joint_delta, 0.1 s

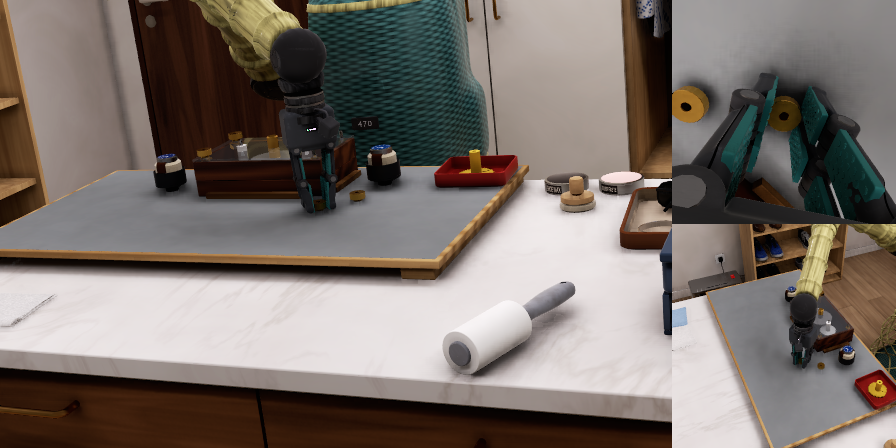R joints 126 2 43 71 -38 -69 15, 860 80 53, 1 0 -100, 47 -88 0, 22. Torso joints 450. Camera 2530 615 540, -91 -28 -29, -25 96 -13

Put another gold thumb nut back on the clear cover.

R496506511499489493440490
